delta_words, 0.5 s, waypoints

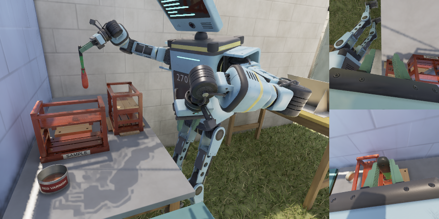R -432 101 1051, -75 52 -40, -47 0 88, 26. L 87 302 598, -9 88 48, -98 1 -20, 42. Base. Camera 1402, 1 37 93, 100 -4 0

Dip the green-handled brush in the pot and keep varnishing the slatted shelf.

R right 0 close 26 L right 0 tipaway 0 B511531317
